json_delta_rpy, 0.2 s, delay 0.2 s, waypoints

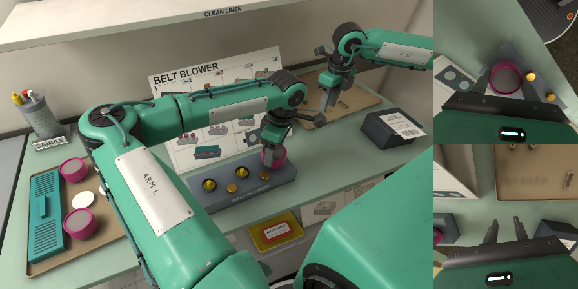R 486 -338 121, -1 0 -100, 5 -100 0, 34. L 439 -81 88, 0 0 -100, -45 89 0, 67. Base. Camera 96 294 610, 62 -35 -70, -52 -85 -4

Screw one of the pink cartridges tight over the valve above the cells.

{"right": {"position": {"x": 0.4, "y": 0.6, "z": 0.1}, "rotation": {"roll": -0.2, "pitch": 0.1, "yaw": 0.2}}, "left": {"position": {"x": -0.2, "y": -0.7, "z": -1.0}, "rotation": {"roll": 0.1, "pitch": 0.0, "yaw": -0.9}, "grip": 0.70}, "base": {"forward": 0.3, "left": -0.8, "turn_left": 0.1}}
